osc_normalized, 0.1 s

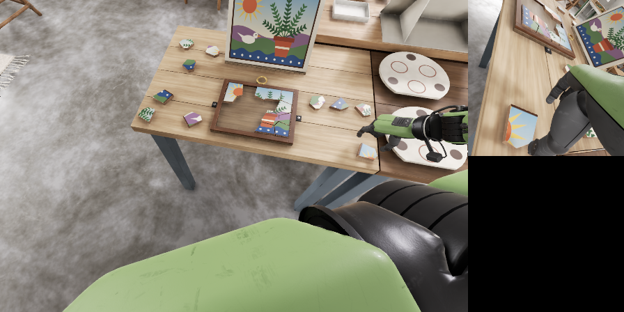R 321 -545 44, 6 -6 -100, 83 56 2, 43, tips 15 7 124, 15 87 125, 7 43 74, -10 40 66. Base. Head -17 64. Camera 108 -19 680, 42 -13 -90, -30 -95 0

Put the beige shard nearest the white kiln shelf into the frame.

[-0.054, 0.016, -0.029, 0.010, 0.006, 0.008, 0.11, 0.000, 0.000, 0.000, 0.000, 0.000, 0.000, 0.000, 0.000, 0.000, 0.000, 0.000, 0.000, 0.000, 0.000, 0.000, 0.000, 0.000]
